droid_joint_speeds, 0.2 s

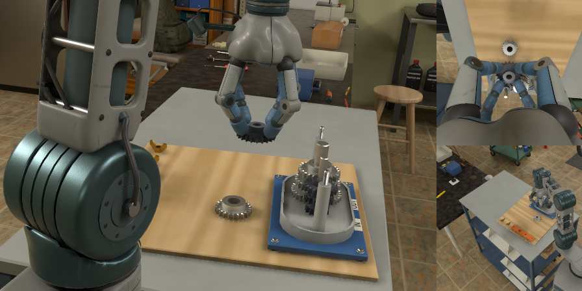R joints 14 14 3 99 0 78 19, 519 -198 167, 0 0 -100, 69 -73 0, 39, tips 0 -29 155, 28 0 156, 0 29 156, -29 0 156. Torso joints 580. Base. Camera -221 -210 436, 92 8 -39, 11 -99 5

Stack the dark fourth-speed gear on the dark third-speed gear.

[0.39, 0.05, 0.32, -0.37, 0.01, 0.05, -0.45, 0.85, 0.000, 0.005, -0.005, -0.010, 0.000, -0.010, 0.000, -0.012, -0.005, 0.010, 0.000, -0.010, 0.000, 0.000, 0.000, 0.00]
